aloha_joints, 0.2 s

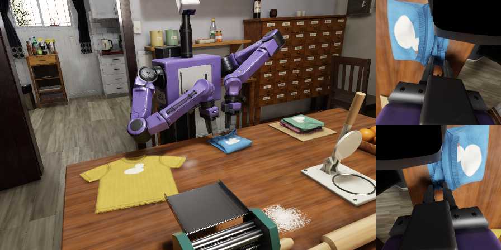R joints 45 30 121 133 2 141 119, 337 -43 59, 10 13 -99, 100 -2 10, 24. L joints 127 30 53 135 -68 -59 18, 338 59 59, 9 -13 -99, -100 2 -9, 24. Torso joints 642. Base. Camera 1282 -696 531, -82 45 -35, 50 87 -5
[2.209, 0.527, 0.922, 2.349, -1.180, -1.025, 0.316, 0.25, 0.781, 0.527, 2.116, 2.328, 0.043, 2.467, 2.080, 0.26, 0.642, 0.000, 0.000, 0.000]

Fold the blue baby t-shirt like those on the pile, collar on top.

[2.196, 0.553, 0.960, 2.266, -0.995, -1.095, 0.180, 0.25, 0.854, 0.514, 2.148, 2.249, 0.171, 2.487, 2.057, 0.26, 0.642, 0.000, 0.000, 0.001]
